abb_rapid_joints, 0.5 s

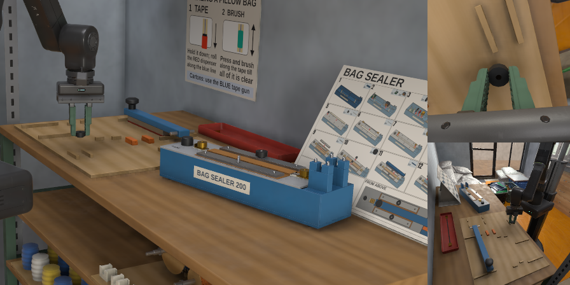R joints -23 39 105 1 36 -37, 458 100 61, 0 1 -100, -86 51 1, 23. Torso joints 523. Base. Camera -607 -1275 461, 73 64 -24, 67 -75 4
MoveAbsJ [-22.9,39.4,104.8,1.0,35.6,-37.5], vmax, fine, tool0;
g_MoveTo 23.1;
Set_torso [522.7];
Set_base [0.0,0.0,0.0];

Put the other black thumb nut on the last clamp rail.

MoveAbsJ [-7.1,35.6,105.5,-0.2,38.9,-64.2], vmax, fine, tool0;
g_MoveTo 0.1;
Set_base [0.1,0.0,0.0];
